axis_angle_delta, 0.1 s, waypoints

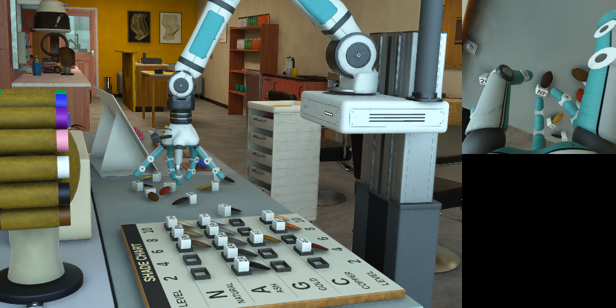R 520 -38 86, 0 1 -100, -19 -98 -1, 46, tips 0 -31 146, 112 -36 130, 18 25 146, -18 25 146, -112 -37 129. Base. Camera 684 1479 433, -19 -96 -18, -98 19 2

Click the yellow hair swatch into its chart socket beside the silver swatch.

position: 0.5 -3.6 -0.1; rotation: -0.25 0.02 0.97 1.8; gripper: 4.6; thumb: 0.0 0.1 0.0; index: 0.0 0.0 0.1; middle: 0.0 0.0 0.0; ring: 0.0 0.0 0.0; little: 0.0 0.0 0.0
base: 0.0 0.0 0.0
